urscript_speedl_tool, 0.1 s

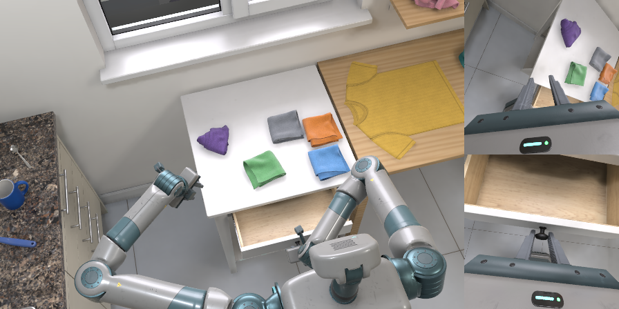R 100 1831 705, -10 89 45, 97 0 22, 34. L -256 1575 826, 16 91 39, 64 -40 66, 40. Base. Camera 2536, -7 85 52, 100 8 0

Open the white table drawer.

speedl(in_tool([-0.005, 0.001, -0.002, 0.00, 0.00, 0.00]), a=5) # right
rq_move(207) # right
speedl(in_tool([0.000, 0.000, 0.000, 0.00, 0.00, 0.00]), a=5) # left
rq_move(176) # left
set_base([0.000, 0.000, 0.00])
